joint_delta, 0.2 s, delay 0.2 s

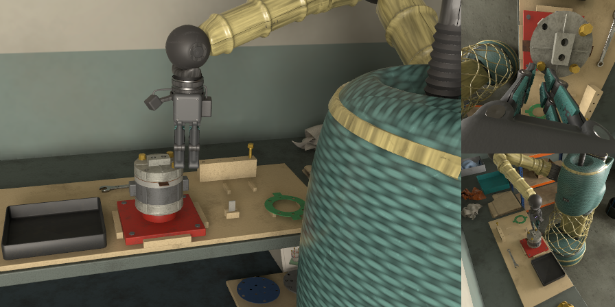R joints 124 34 66 121 112 73 27, 586 -35 180, 0 1 -100, 77 -64 0, 19. Torso joints 552. Base. Camera -247 658 642, 66 -65 -38, -69 -72 3

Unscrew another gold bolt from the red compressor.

R552458447500539451968500 B500500500
